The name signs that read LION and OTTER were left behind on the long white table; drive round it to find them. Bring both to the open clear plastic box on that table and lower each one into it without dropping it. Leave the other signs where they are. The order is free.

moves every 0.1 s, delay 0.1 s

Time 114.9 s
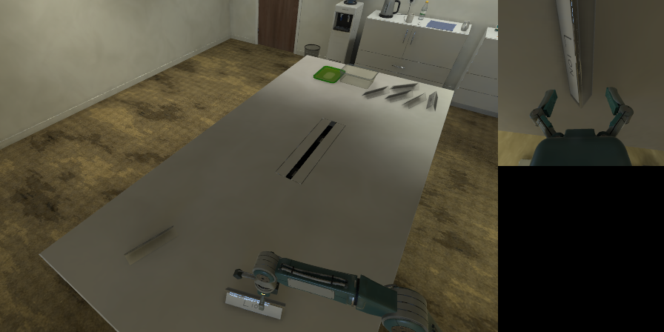C543 R514740349500600500525500597070

R482522504499501500500
R485529503
R491529502
R498524500
R502517500
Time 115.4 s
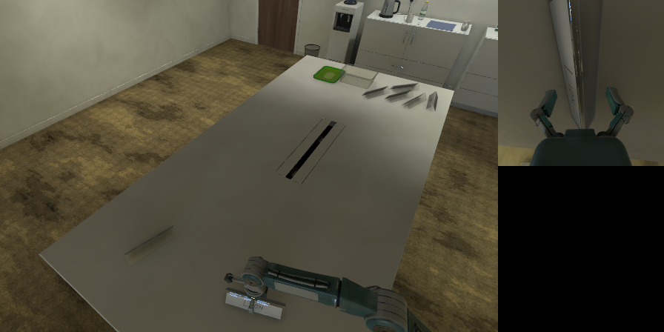C543 R506752350500600499526501597070

R502512500
R501505501
hold
hold
R502498500500500501460
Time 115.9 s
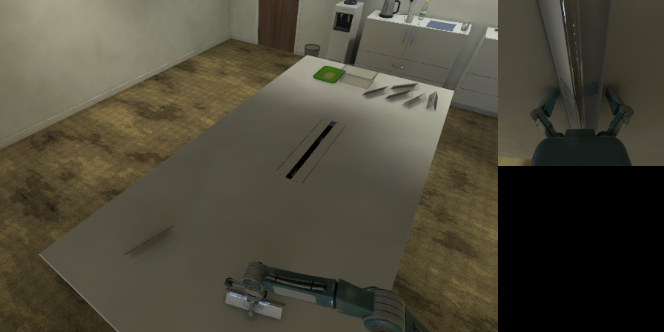C543 R506758350500600499526501597070

R502498500500500501460
R501498500500500500460
R500502499499500499460
R501503499499500500490
R501503499500500500490
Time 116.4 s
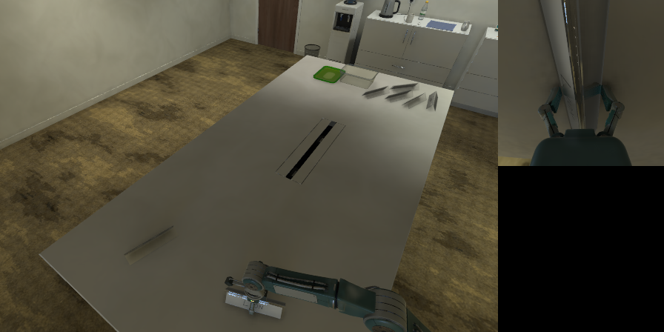C543 R506757351500600500526500597057

R501503499500500500490
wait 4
R501492500
R502481500
R502470500500503501500
R502467501500506501500
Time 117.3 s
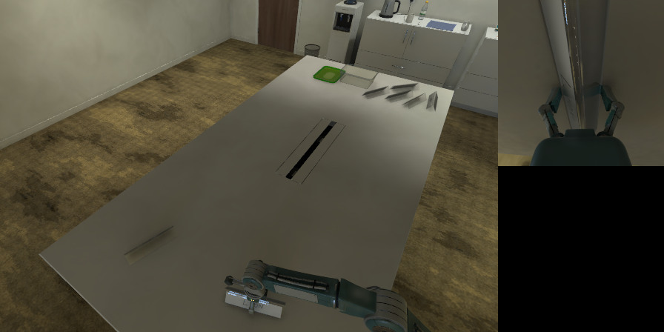C543 R506754350500600500526500597057

R503472500499511500500
R503480500499516500500
R503484500500519500500
R504485499500519499500
R505485499500518500500
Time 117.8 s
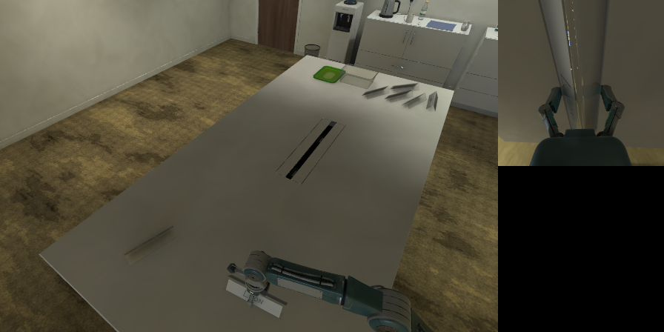C543 R507741350499600500548501588057

R506485499500518500500
R507486499499518500500
R507486498499519500500
R508486498500519500500
R509488497500518500500
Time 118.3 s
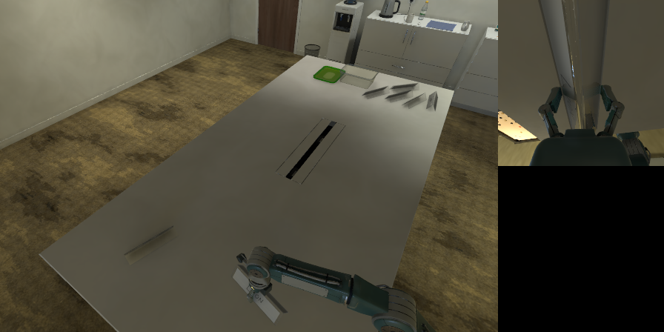C543 R509734349499600500576501565057

R510488497500518500500
R511488497500518500500
R511488497499518499500
R511489497499519499500
R511489497500519500500
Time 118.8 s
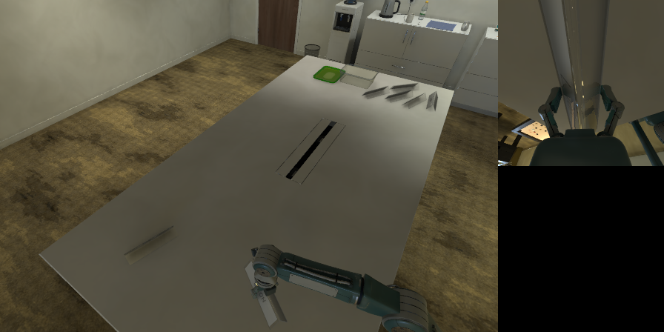C543 R514729348499600500592501539057

R511489497500518500500
R511489496499518500500
R510489497499517500500
R507493499500511500500
hold
